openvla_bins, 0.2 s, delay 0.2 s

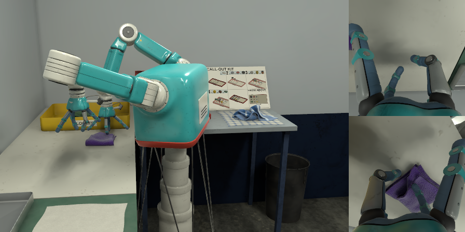R -330 73 1770, 1 97 26, 5 26 -97, 36, tips 0 -25 123, 96 0 109, 0 24 123, -96 0 109. L -374 47 1403, 0 96 26, 76 17 -63, 25, tips 0 19 123, 95 0 110, 0 -19 123, -96 0 109. Base. Camera 573, 0 -97 -26

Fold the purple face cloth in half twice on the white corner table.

128 122 132 128 128 128 72 128 128 128 128 128 128 128 128 128 128 128 128 128 128 128 128 128 128 50 128 128 128 128 128 128 128 128 128 128 128 128 128 128 128
